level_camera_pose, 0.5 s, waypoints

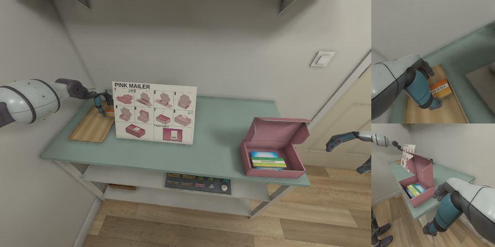R 646 554 327, -48 82 -31, -54 0 84, 91, tips 21 2 154, 30 114 155, 5 114 155. L -476 623 714, 11 99 0, -6 0 -100, 76, tips 21 -10 153, 30 -107 154, 6 -107 155. Base. Head 6 47. Camera 1484, 0 73 68, 100 0 0
R662639332452582469446500584091t500500500i500500500m500500500 L381656429511599500494500400076t500500500i500500500m500500500 B500500500 E500500

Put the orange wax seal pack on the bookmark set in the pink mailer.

R662639332451582469446500584091i500499500 L382658428510599500494501400077t500499500i500501500m500501500
